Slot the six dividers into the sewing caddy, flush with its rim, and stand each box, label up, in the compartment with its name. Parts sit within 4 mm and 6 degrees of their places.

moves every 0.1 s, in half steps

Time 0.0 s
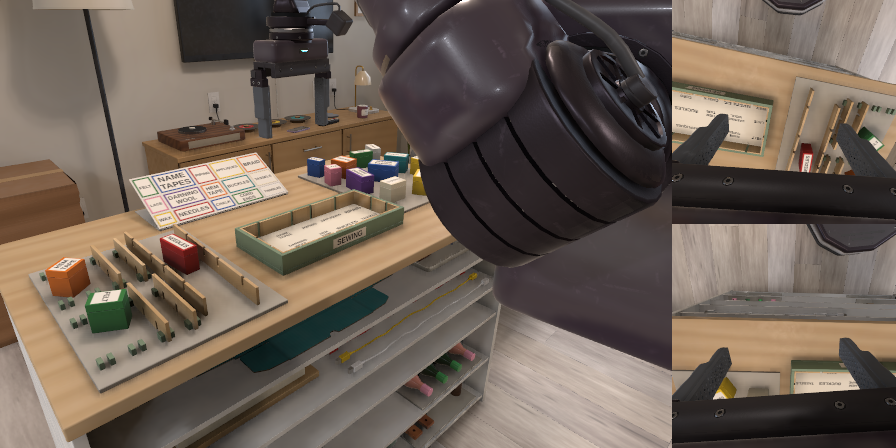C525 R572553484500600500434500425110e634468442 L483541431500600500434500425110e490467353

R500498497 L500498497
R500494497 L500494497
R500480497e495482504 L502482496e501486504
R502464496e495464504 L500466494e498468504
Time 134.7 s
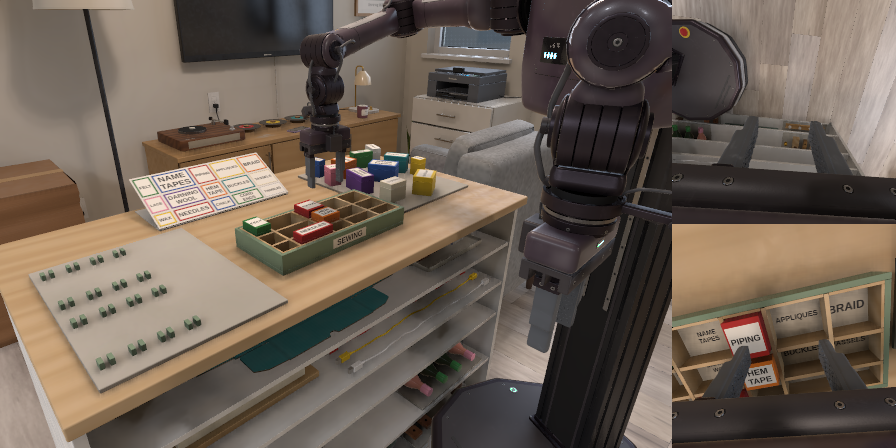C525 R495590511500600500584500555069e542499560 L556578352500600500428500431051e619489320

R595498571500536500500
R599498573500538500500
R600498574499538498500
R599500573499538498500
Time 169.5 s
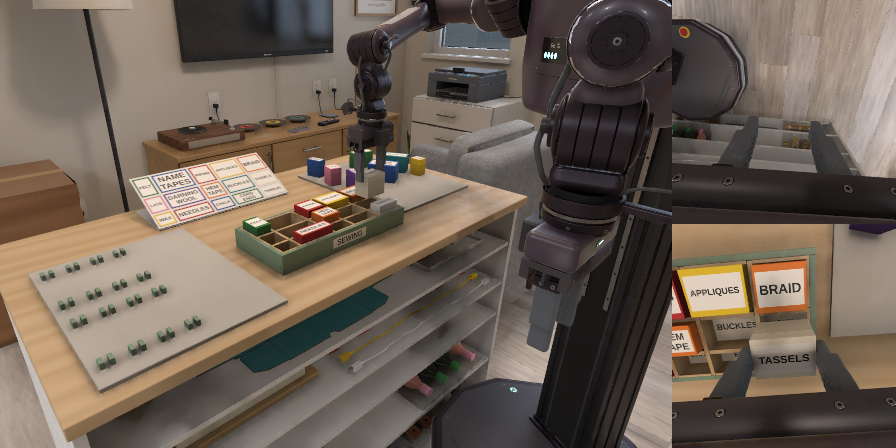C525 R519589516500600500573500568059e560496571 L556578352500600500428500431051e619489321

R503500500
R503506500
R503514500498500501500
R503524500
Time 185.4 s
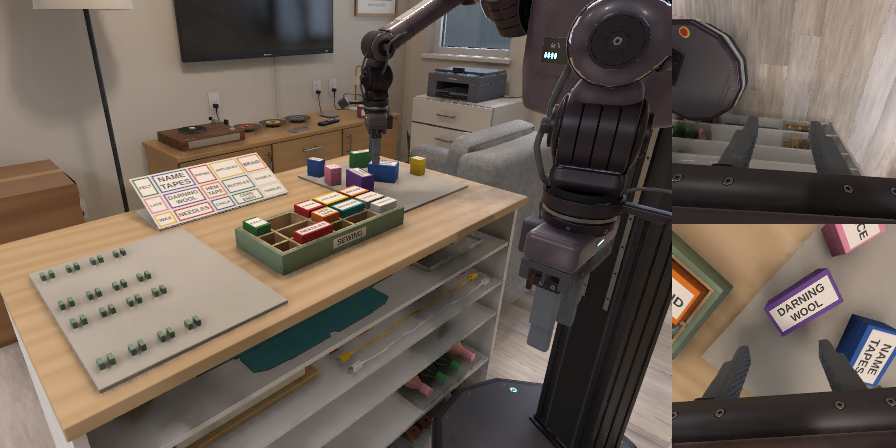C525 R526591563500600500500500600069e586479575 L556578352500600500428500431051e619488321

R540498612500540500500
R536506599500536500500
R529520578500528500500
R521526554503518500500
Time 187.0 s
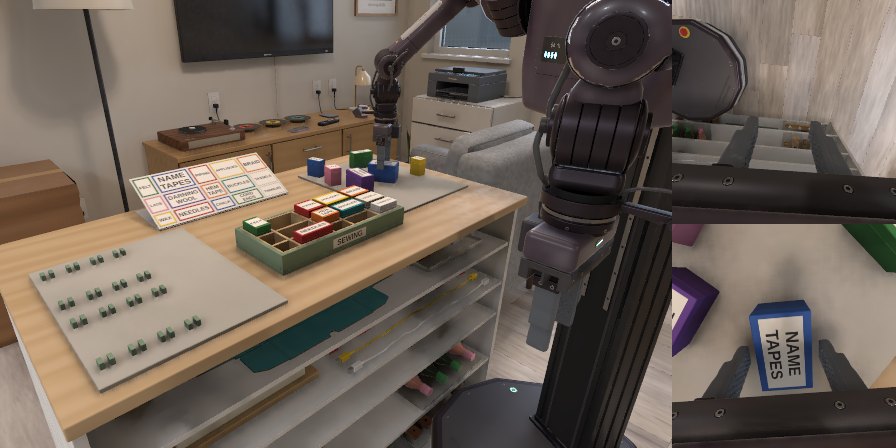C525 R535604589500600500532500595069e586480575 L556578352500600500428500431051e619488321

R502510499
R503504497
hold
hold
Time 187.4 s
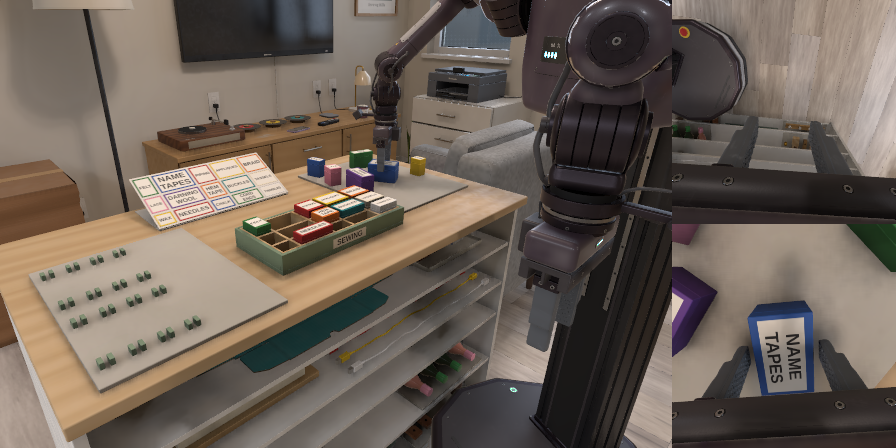C525 R535605589500600500532500595069e585481575 L556578352500600500428500431051e619488321

R502498499500498500483
hold
hold
hold
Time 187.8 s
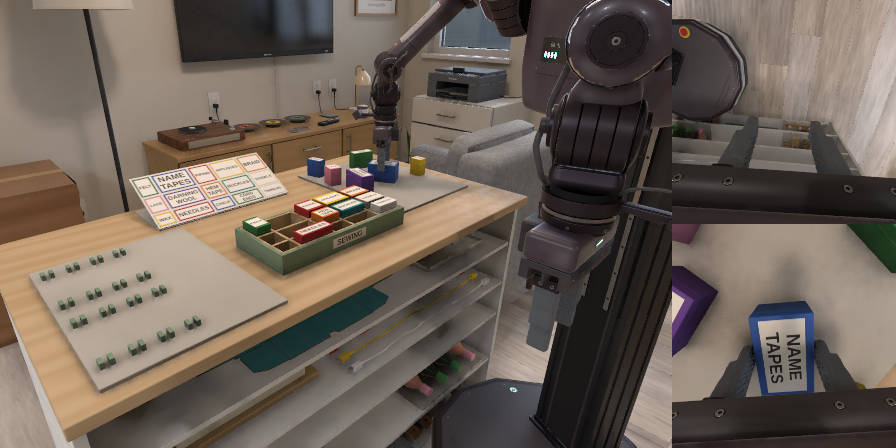C525 R535605589500600500531500595055e585481575 L556578352500600500428500431051e619488321

hold
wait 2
R503498500501500502497
hold
hold
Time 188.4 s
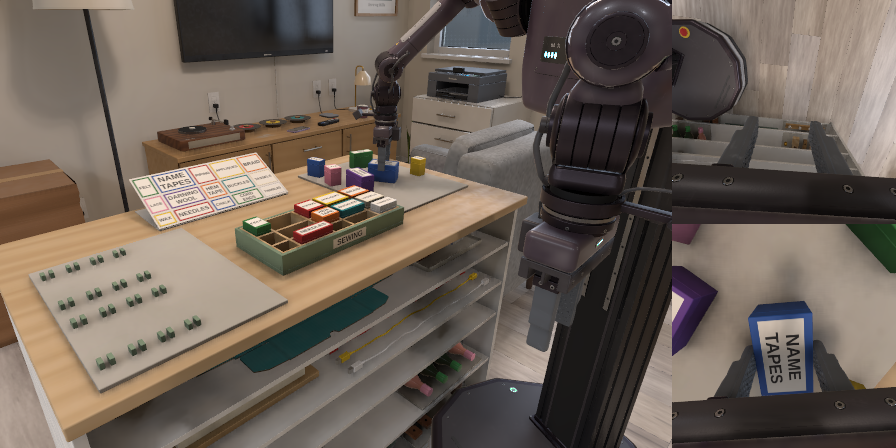C525 R535605589500600500531500595054e585481575 L556578352500600500428500431051e619488321

R502500499
R502494499
R502482499500500500500
R502460499
R503432497
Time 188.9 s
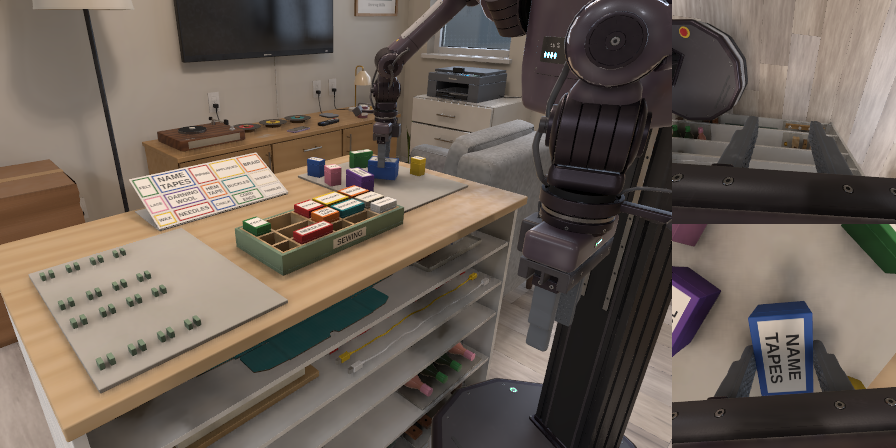C525 R535601589500600500531500595054e587479575 L556578352500600500428500431051e619488321

R500416494e539474493
R495412486500496500500e536478492
R482430468500490500500
R465456445500484500500
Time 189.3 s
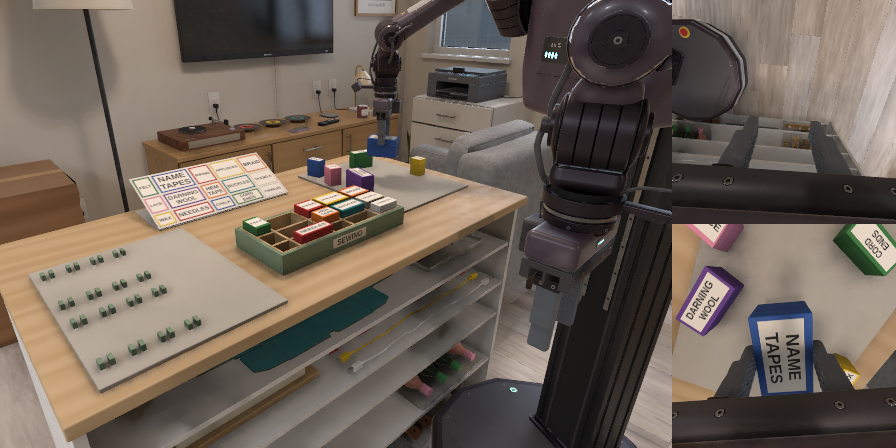C525 R533584585499600501528500596054e595474574 L556578352500600500428500431051e619488321

R448480423499478498500
R438494405499472498500
R433498396500468500500
R432498395500466500500
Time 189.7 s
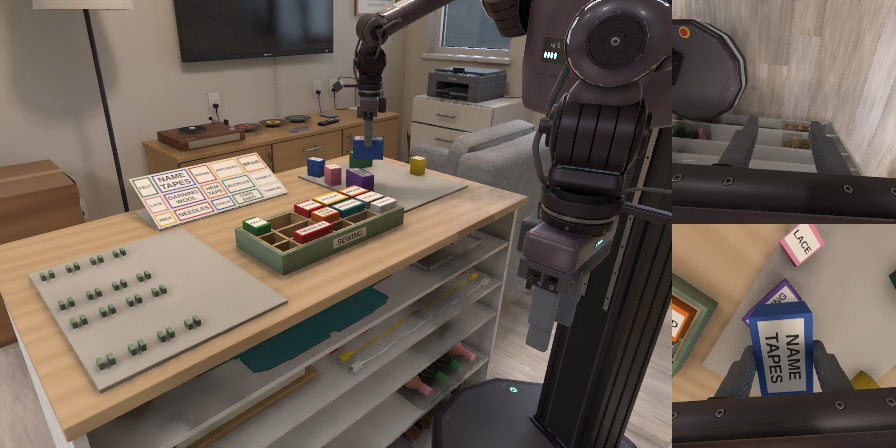C525 R519581566500600500507500600054e585478575 L556578352500600500428500431051e619488321

R432498392500468500500
R432498392498468501500
R430498393498468501500
R430498393500468500500
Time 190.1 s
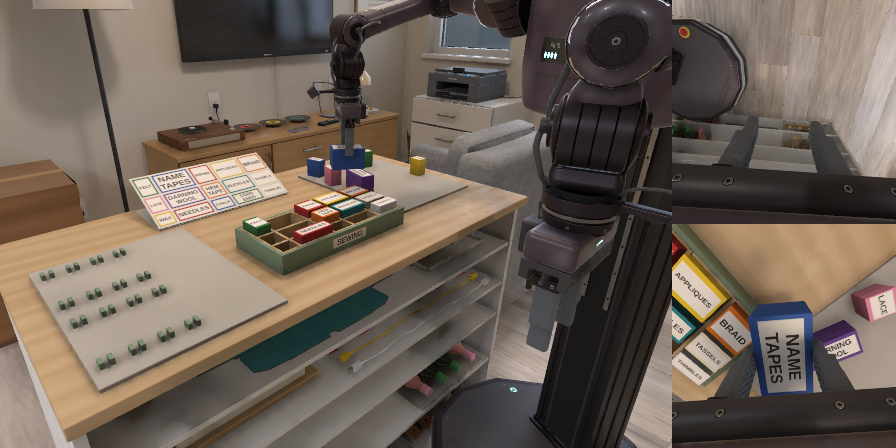C525 R504581542500600500482500598054e567490573 L556578352500600500428500431051e619488321

R440498404500470500500
R454498423500476500500e430544469
R464498441500482503500e441518469
R465496445500484503500e441502466
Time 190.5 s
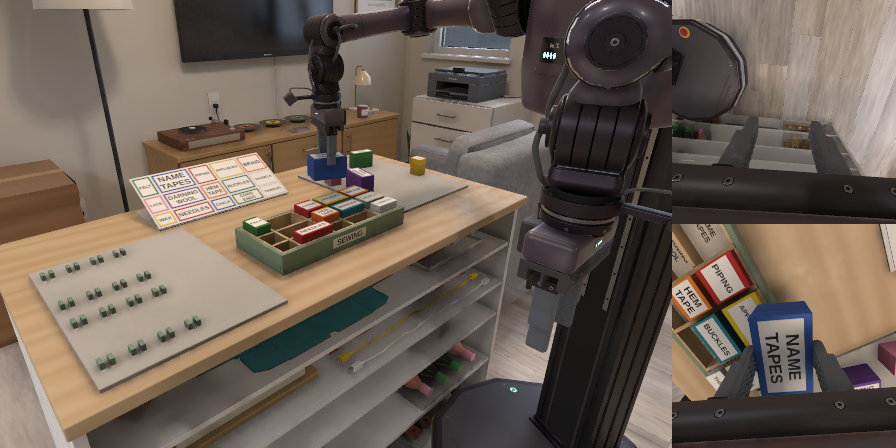C525 R492581524500600500464500593054e551499566 L556578352500600500428500431051e619488321

R455498430500478500500e429498453
R439498407500472500500e410496430
R433498394500470500500e409486418
R434500395500468500500e414472408
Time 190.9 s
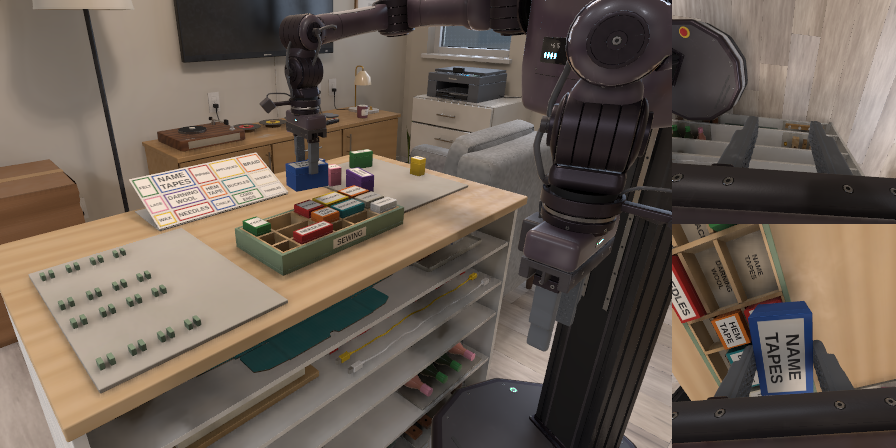C525 R480582505500600500446500584054e534498552 L556578352500600500428500431051e619488321

R443510411500472503500e429470410 Le496502501
R455526430500478503500e447478419
R474532456498486501500e463488437 Le496498501
R487528479498494501500e481498463
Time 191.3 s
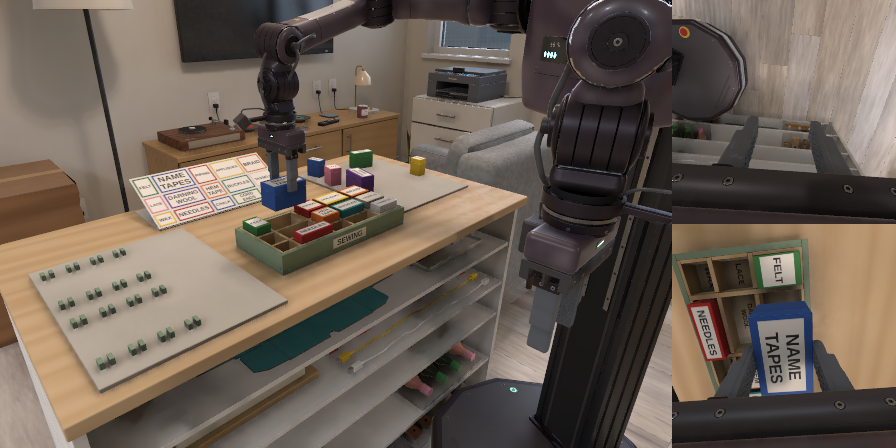C525 R469587489500600500433500574054e522492536 L556578352500600500428500431051e619488321

R496518493498498501500
hold
hold
hold
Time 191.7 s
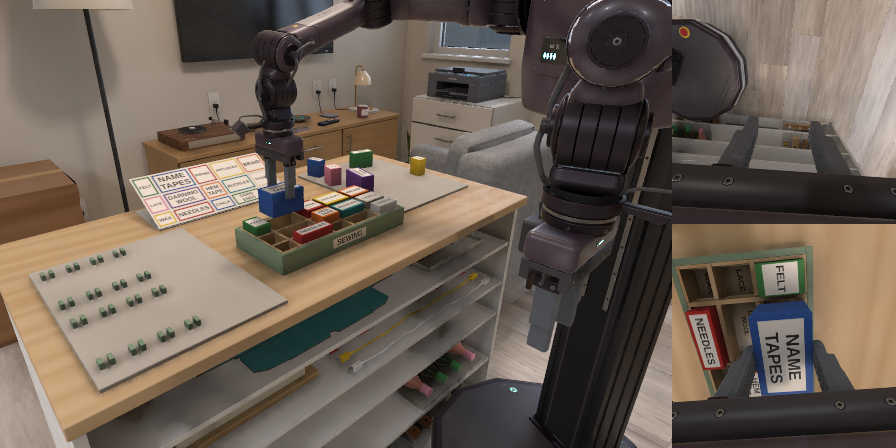C525 R469589488500600500432500573054e521493534 L556578352500600500428500431051e619488321

R501506502
R503514503
R504524502
R503528500
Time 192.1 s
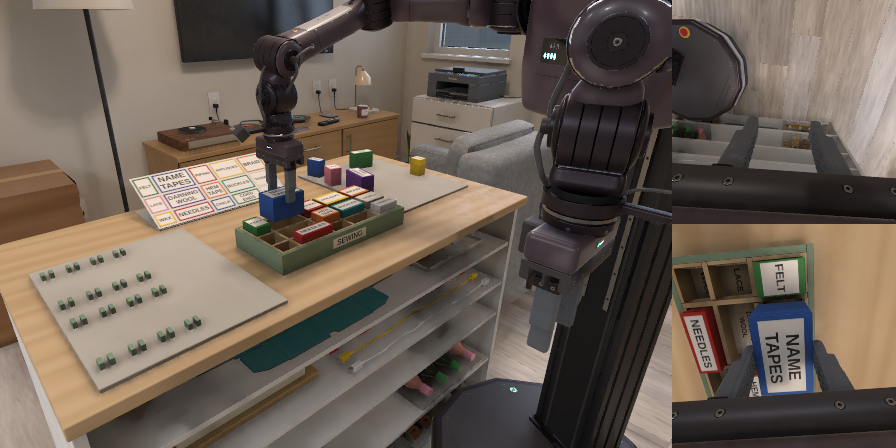C525 R469592489500600500432500573054e521494534 L556578352500600500428500431051e619488321

R503526500
R501522502
R501526502500500500500
R503534500
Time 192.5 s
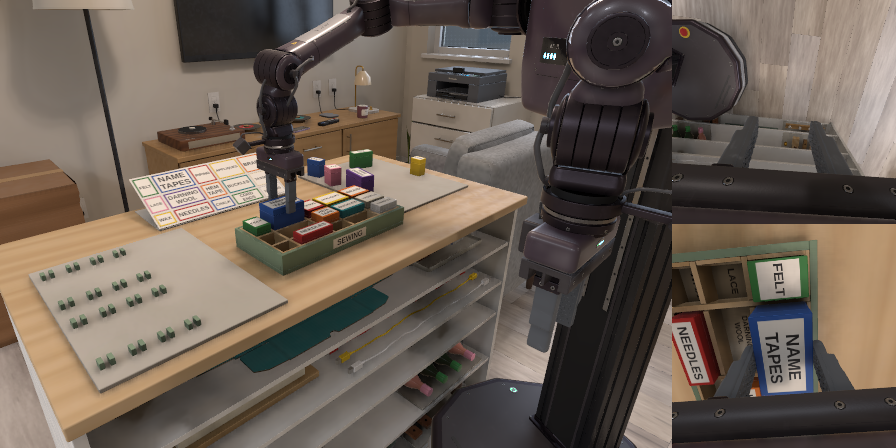C525 R469599489500600500432500573054e520497532 L556578352500600500428500431051e619488321

R503532500
R503522500
R501512502
R501506502
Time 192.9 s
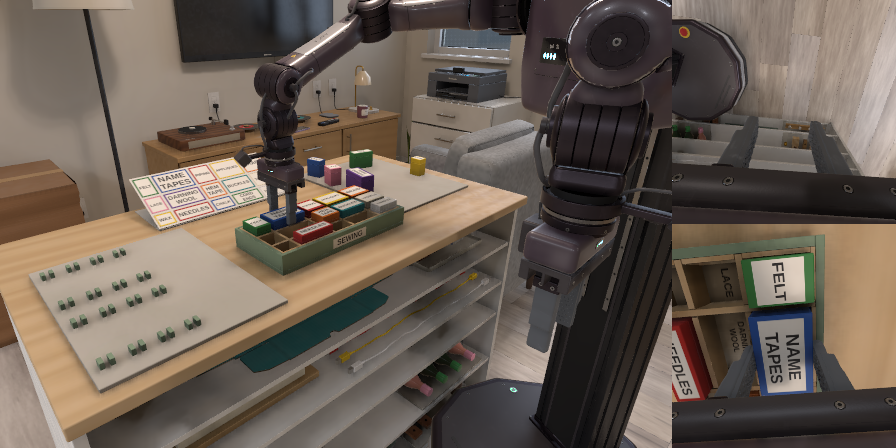C525 R469604489500600500432500573054e520500531 L556578352500600500428500431051e619488321

hold
hold
R503498500500500500509
hold
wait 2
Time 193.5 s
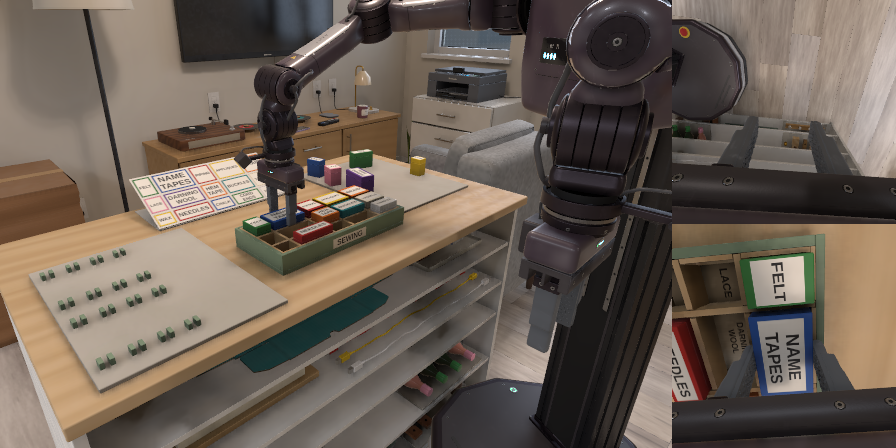C525 R469605489500600500432500573054e520500531 L556578352500600500428500431051e619488321

hold
hold
hold
R503488503
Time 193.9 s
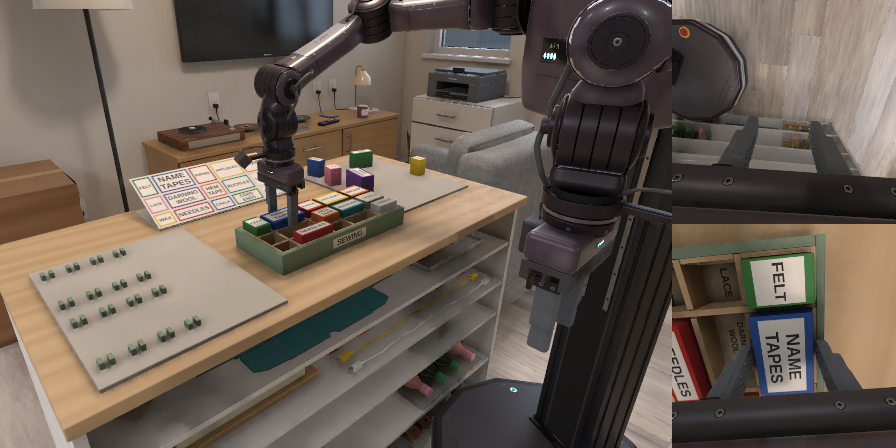C525 R469604489500600500432500573063e520500531 L556578352500600500428500431051e619488321

R504474505
R510454515
R521442530500502500500
R536456556500506500500
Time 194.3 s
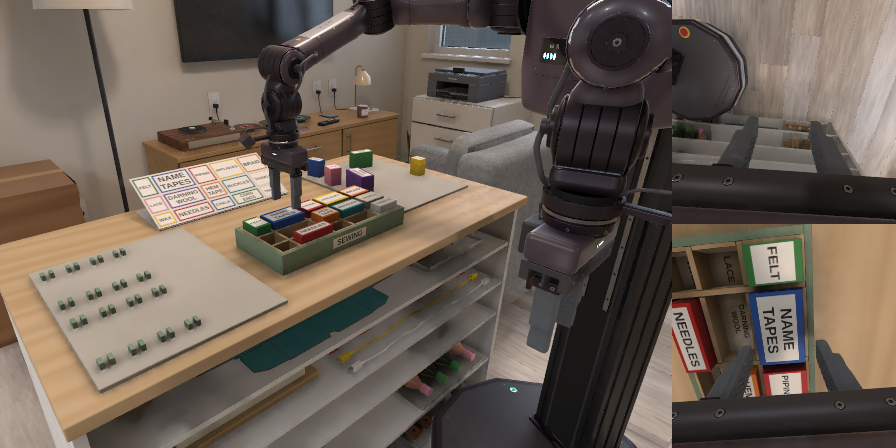C525 R472595493500600500433500574063e522496537 L556578352500600500428501431051e619488321

R549480580500508500536
R560494596500508500500
R566498605502508499500
R568500608502510499500
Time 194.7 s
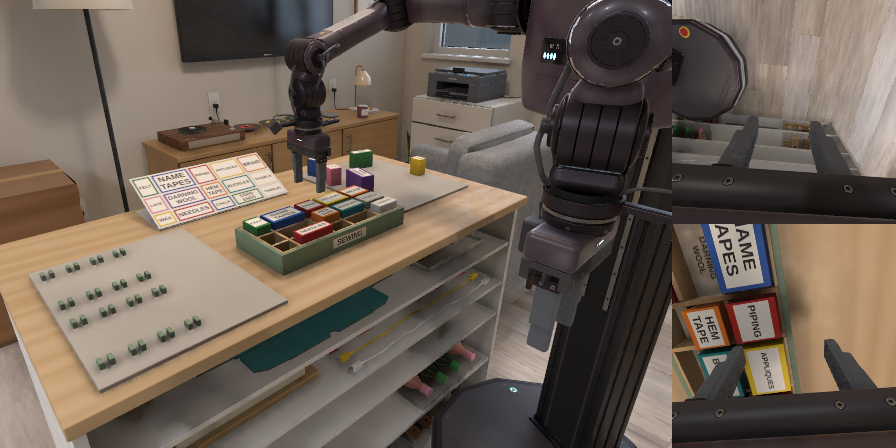C525 R484593515500600500438500578087e536495555 L556578352500600500428500431051e619488321

R567500606500510500500
R567498606500508500500
R570498607500508500500
R568498608500510500500
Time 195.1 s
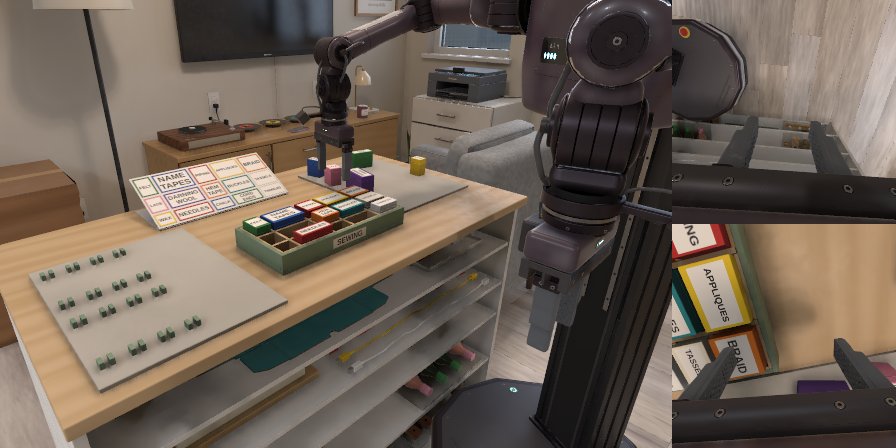C525 R499593539499600500444500583099e557496570 L556578352500600500428500431051e619488321

R567500606499510498500
R564500601500510500500e589508523
R559500592502508499500e577514515
R548506573502506499500e555510508
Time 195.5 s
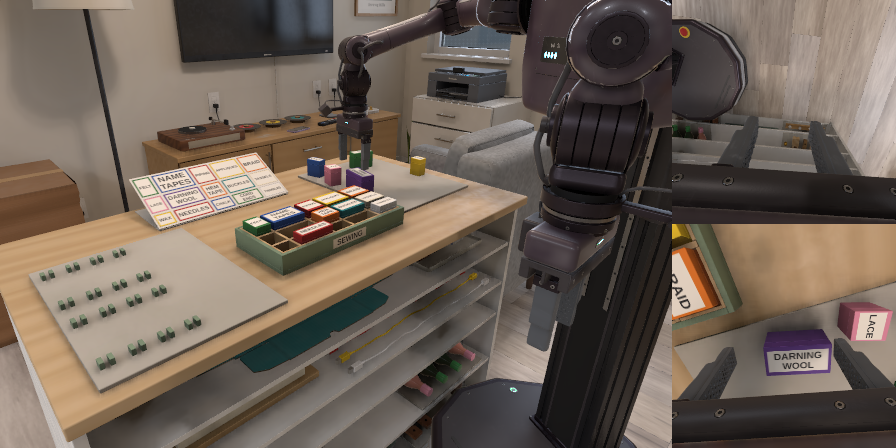C525 R512594560500600500449500586099e578498576 L556578352500600500428500431051e619488321

R534512550500504500500e532502503
R518512527
R509508511
R504504502
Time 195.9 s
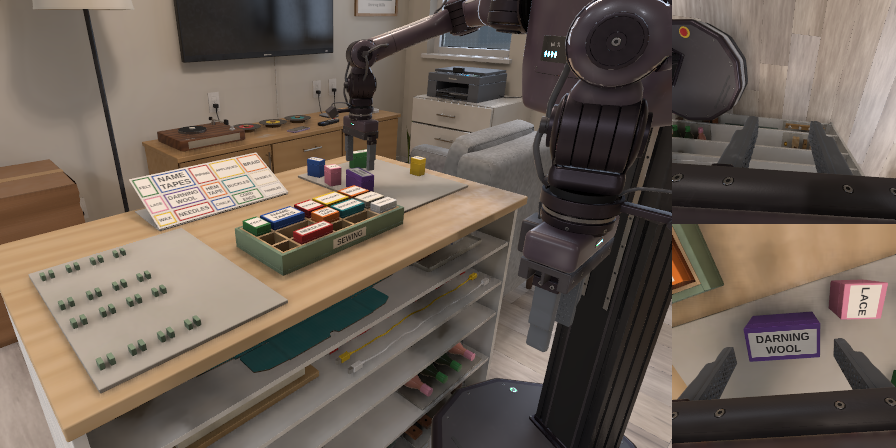C525 R515596566500600500450500587099e583498576 L556578352500600500428500431051e619488321

hold
hold
hold
R502508499500502500500
R503518497
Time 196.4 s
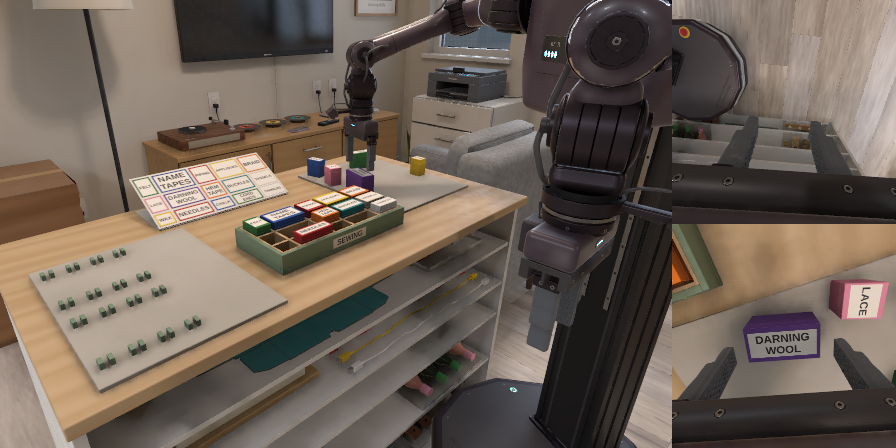C525 R515597566500600500451500587099e582498576 L556578352500600500428500431051e619488321

R503528497500502500500
R504532499
R503526500
R502516499
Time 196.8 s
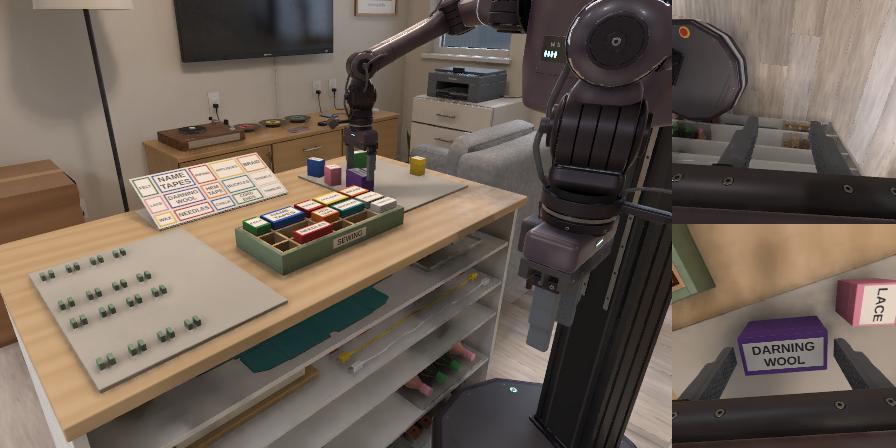C525 R516604566500600500452500587099e579498576 L556578352500600500428500431051e619488321

R504506499
hold
hold
R502498499501500502483
